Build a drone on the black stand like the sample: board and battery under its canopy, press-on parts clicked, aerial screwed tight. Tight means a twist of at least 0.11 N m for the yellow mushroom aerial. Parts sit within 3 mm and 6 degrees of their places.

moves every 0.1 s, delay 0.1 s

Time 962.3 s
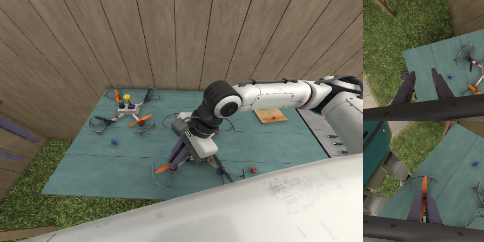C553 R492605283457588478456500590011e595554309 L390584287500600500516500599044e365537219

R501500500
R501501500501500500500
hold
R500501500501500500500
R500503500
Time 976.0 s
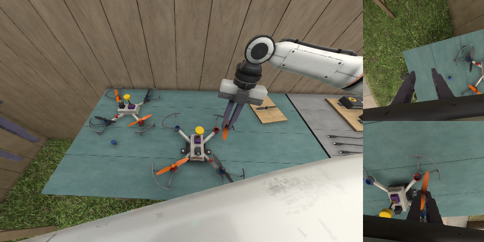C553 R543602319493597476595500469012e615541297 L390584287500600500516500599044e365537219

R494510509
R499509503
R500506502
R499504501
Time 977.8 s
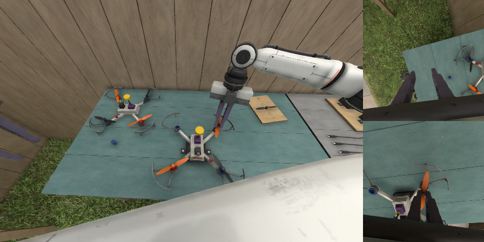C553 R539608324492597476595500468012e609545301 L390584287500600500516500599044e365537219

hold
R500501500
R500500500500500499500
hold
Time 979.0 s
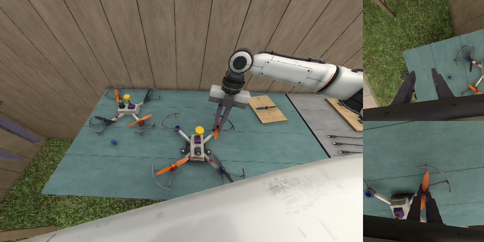C553 R539612324493597476595499468012e609546302 L390584287500600500516500599044e365537219

hold
hold
hold
hold
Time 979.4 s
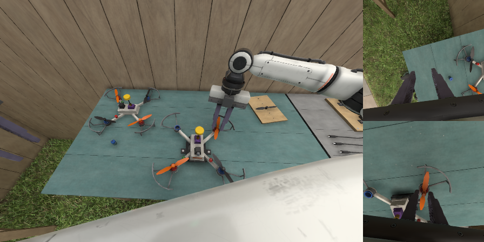C553 R539612324493597476595499468025e609546302 L390584287500600500516500599044e365537219

hold
R501487501500501500500
R505475502501503500500
R519471507503508499500
R535474513505514498500e524483480
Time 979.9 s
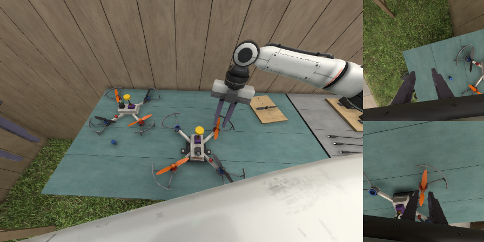C553 R541605325492597478594499465025e610544301 L390584287500600500516500599044e365537219

R548479519507519497500
R555484521507520496500
R558486521506520495500
R559486521506520494500
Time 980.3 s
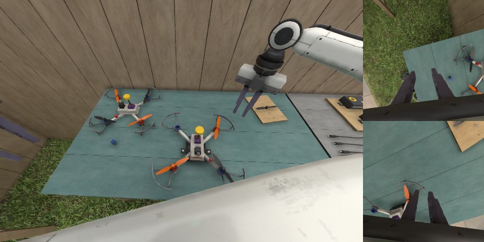C553 R563596333493599490580500440025e621538290 L390583287500600500516500599044e365537220

R559486521506520494500
R560486521505520494500
R560486521505520493500
R560486521505520492500
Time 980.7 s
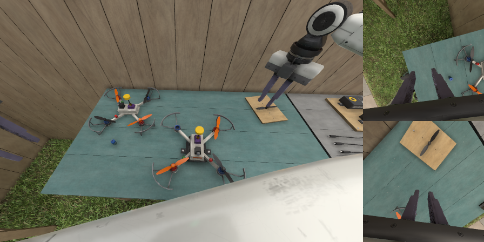C553 R589590342499600499558500418025e628536280 L390583287500600501516500599044e365537220

R560486521504520492500
R560486520503520492500
R560486520503519492500e496495505
R559486520503519491500e494494509
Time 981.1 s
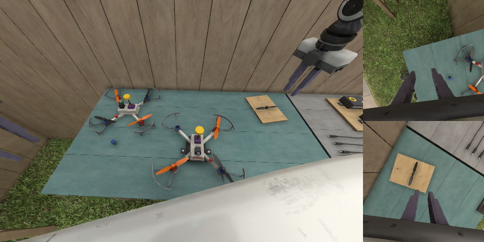C553 R616584350511599503530499405025e629535278 L390583287500600501516500599044e365537219

R553491517502519491500e492495513
R544498514501518492500
R529506510501512494500
R515512506501506496500
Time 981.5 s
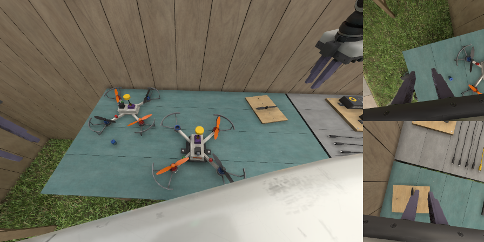C553 R637581357521598500503499400025e626533283 L390583287500600500516500599044e365537219

R505510503
hold
hold
hold
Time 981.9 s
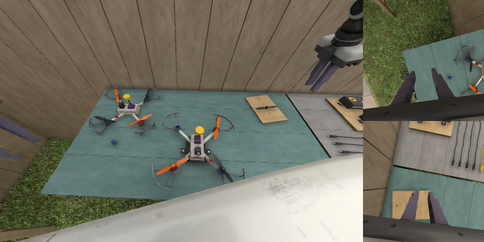C553 R640584358524597500500500400025e625534284 L390583287500600500516500599044e365537219

B499500501
B495500511
B488500528
R498499500 L499500498500499500500 B481499542
B479499545
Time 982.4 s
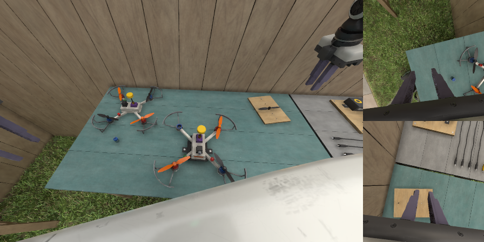C554 R640585358524597500500500400025e625534284 L390583287500600500517500599044e365537219

B483499537
R501501501 B492500519
R501501501 L501500502
R502501501
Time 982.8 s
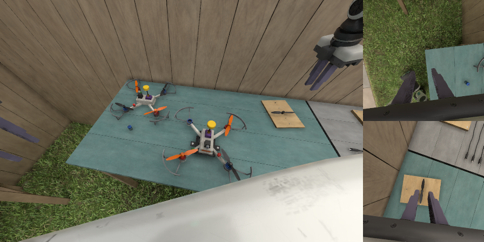C553 R639584358524597500500500400025e625534285 L390583287500600501516499599044e365537220

R501500500 L500500501
hold
hold
hold
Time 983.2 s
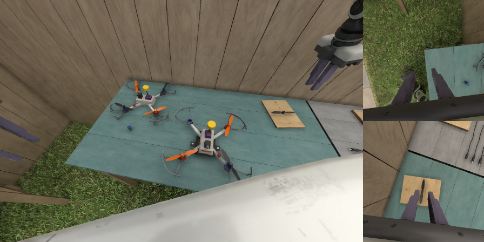C553 R640584358524597500500500400025e625534284 L390583287500600500516500599044e365537220

hold
R499512500500500498500
R499525500500500497500
R500539500500500496500
R500547500500500495500
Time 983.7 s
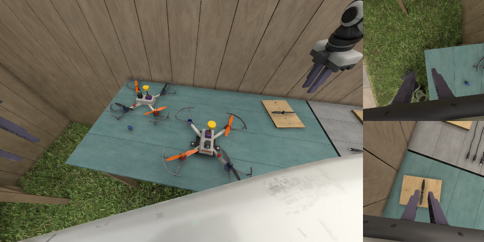C553 R639590358526596500500500400025e625535284 L390583287500600500516500599044e365537220

R500549499500500494500
R500544500500500495500
R500534500500500497500
R500523500501500498500
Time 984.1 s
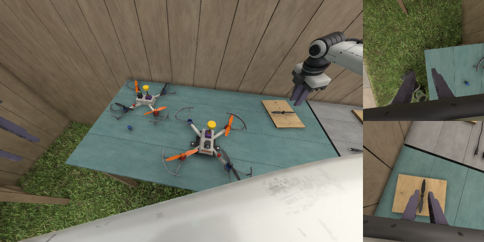C553 R640610358534594500500500400025e625541284 L390583287500600500516500599044e365537220

R501511500
hold
R500499500
hold
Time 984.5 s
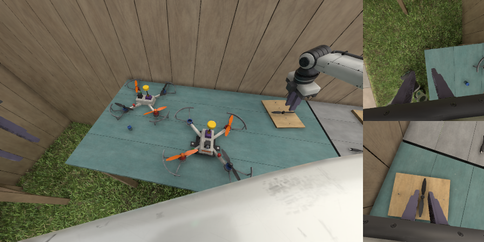C553 R640616358536593500500500400025e625542284 L390583287500600500516500599044e365537220

hold
hold
R499510500499499500500
R498519500
R498521500
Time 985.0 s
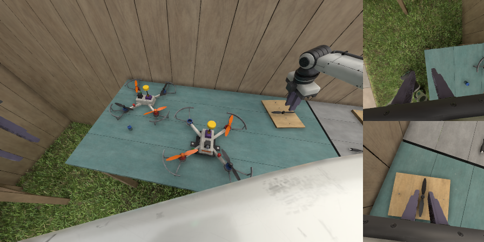C553 R639617358536593500500500400025e625543284 L390583287500600500516500599044e365537220

R499517501
R500511500
hold
hold
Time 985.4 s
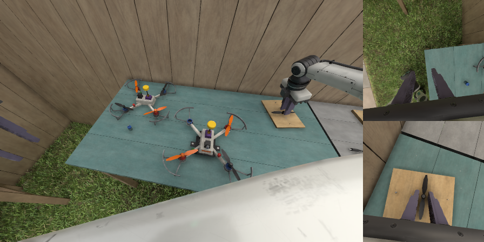C553 R639625358536593500501499400025e624545285 L390583287500600500516500599044e365537220

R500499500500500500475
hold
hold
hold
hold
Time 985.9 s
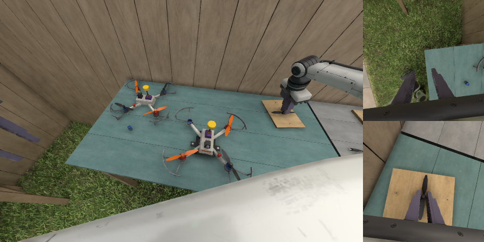C553 R639625358536593500501499400012e624545285 L390583287500600500516500599044e365537220

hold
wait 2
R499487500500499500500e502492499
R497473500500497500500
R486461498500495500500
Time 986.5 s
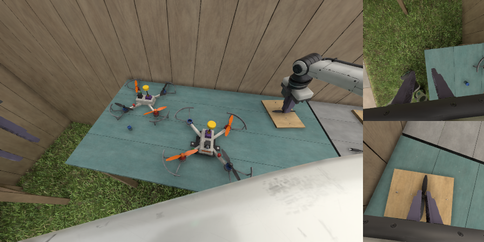C553 R639621358536593500502500400012e624544285 L390583287500600500516500599044e365537219

R474458497500492500500
R461466497499484500500
R450479497499476500500
R442491496499474500500
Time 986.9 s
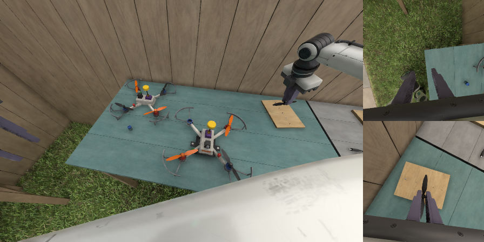C553 R625605357535593507521500402012e627539282 L390583287500600500516500599044e365537220

R437497495500476501500
R434501494499478501500
R434501494499479500500e490501516
R435501495500479500500e487500519
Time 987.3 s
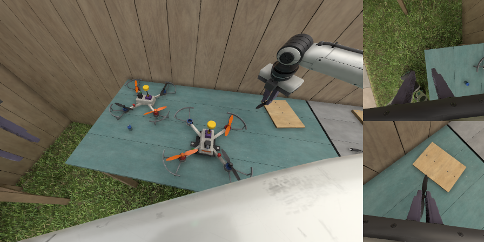C553 R598604355531593519555499416011e626540283 L390583287500600500516500599044e365537220

R435500495500479501500e484502521
R434501494499479501500e482503523
R434501493499479501500e477502526
R434500494500478500500
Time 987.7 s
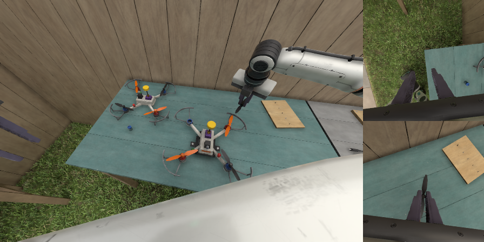C553 R569604352523593528578499438011e619540293 L390584287500600500516500599044e365536220

R434499494500478500500
R435500493500479501500
R435500493500479501500
R434500493500479501500e463500523
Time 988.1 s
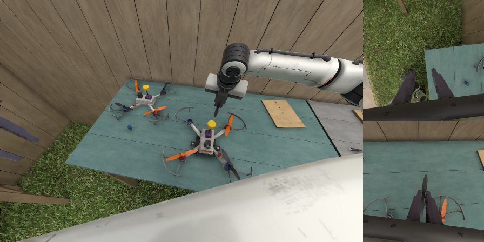C553 R540603349513593534594499466011e605542305 L390583287500600500516500599044e365537220

R434500493500479500500
R434500493500479500500
R434500493500479501500
R434499493500479501500
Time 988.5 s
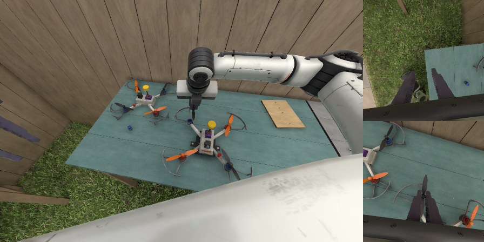C553 R511604346502593536600499498011e587543314 L390583287500600500516500599044e365537220

R434499492500478501500e454497510
R435500492500478501500
R435499492500479501500
R434499491500479501500
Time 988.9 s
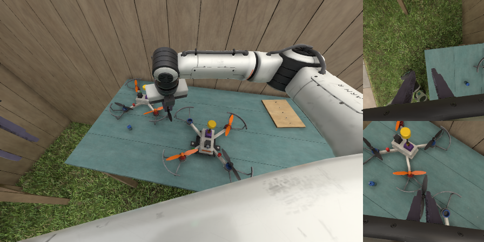C553 R482603343490594534595499530011e566542319 L390583287500600500516500599044e365537220

R435500491501478501500
R438501492501474501500e459500494
R442504492500472501500e462500492
R449513493500479501500e464505490
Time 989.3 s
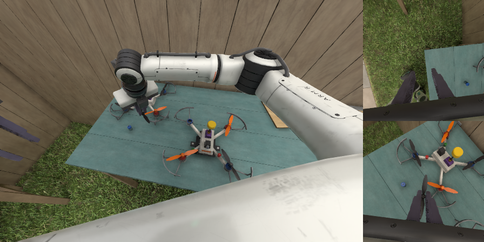C553 R454604339479594528578499563011e545544318 L390584288500600500516500599044e365537220

R458522495501489501500e466512488
R475521498501495501500e481510492
R491515500500497501500e495506497
R499510501e500506499
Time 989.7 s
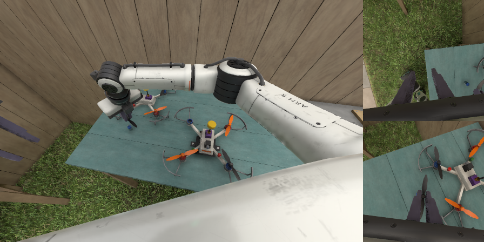C553 R439611337474593525566499575011e531546313 L390583287500600500516500599044e365536220

R500508501500499500500
R499505500
R500503500
hold
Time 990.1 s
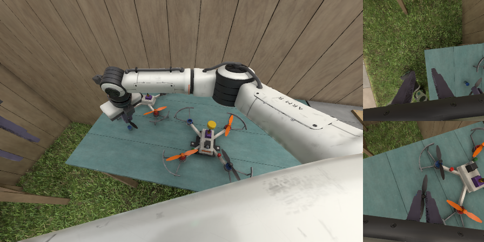C553 R438614337473593524565499576011e531548313 L390583287500600500516500599044e365537220

hold
hold
R496504495
R493509491
R494509493
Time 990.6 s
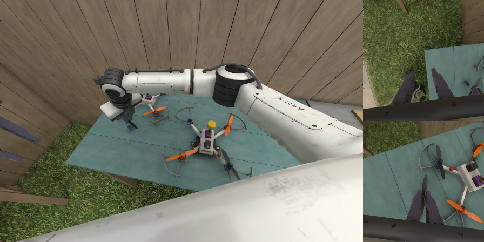C553 R438615337473593524565500576011e530549313 L390583287500600500516500599044e365537220

R498507498
R500508500
R500509500
hold
